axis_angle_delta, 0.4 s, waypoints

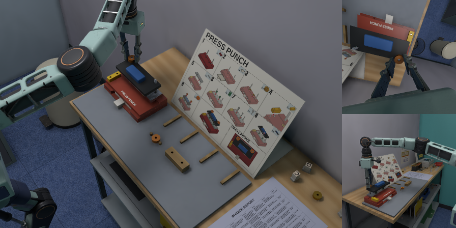R 625 208 138, 0 1 -100, -63 78 0, 29. Base. Camera 210 -821 1117, 31 56 -76, 87 -49 0

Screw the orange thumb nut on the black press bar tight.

position: 0.0 0.0 -0.1; rotation: 0.00 0.00 -1.00 24.1; gripper: 2.5
base: 0.0 0.0 0.0
